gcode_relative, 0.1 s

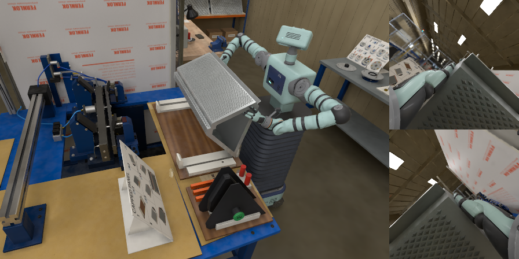R 444 -285 1239, 44 88 17, 83 -48 29, 0, tips 52 82 66, 18 57 79, 4 51 80. L 444 277 1238, 45 -88 17, -83 -48 -28, 0, tips 53 -82 66, 18 -55 79, 4 -51 80. Base. Camera 1090 1257 1984, -28 -73 -62, -95 31 5

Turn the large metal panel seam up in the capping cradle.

T1 G91 G1 X2.1 Y-0.1 Z2.0
T1 M100 (index) 0.2 -1.3 -1.0
T1 M100 (middle) 0.0 -1.3 -1.8
T2 G91 G1 X2.1 Y0.4 Z1.9
T2 M100 (index) -0.4 1.8 -1.7
T2 M100 (middle) 0.0 0.5 -1.0
